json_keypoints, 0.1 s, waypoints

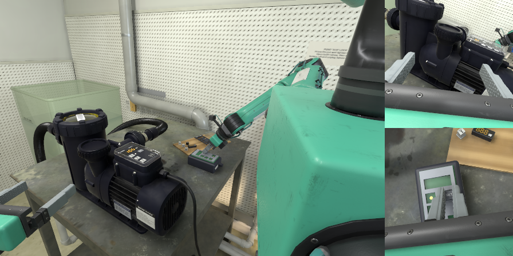R 349 -524 75, 56 -15 -81, -25 -97 1, 13. L 579 65 241, 14 -99 -7, -98 -15 10, 110. Base. Camera 197 288 534, 25 -89 -39, -96 -29 5
{"right": {"points": [281.4, -505.2, 172.8, 352.8, -507.7, 75.1, 344.6, -539.4, 75.4]}, "left": {"points": [561.8, 183.7, 249.2, 515.0, 55.6, 246.8, 642.9, 75.0, 234.3]}, "base": [0.0, 0.0, 0.000]}

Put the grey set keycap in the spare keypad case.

{"right": {"points": [281.9, -505.3, 171.8, 355.0, -500.2, 73.9, 343.2, -546.4, 74.3]}, "left": {"points": [561.7, 183.8, 249.1, 514.9, 55.6, 246.8, 642.8, 75.0, 234.4]}, "base": [0.3, -0.3, 0.000]}
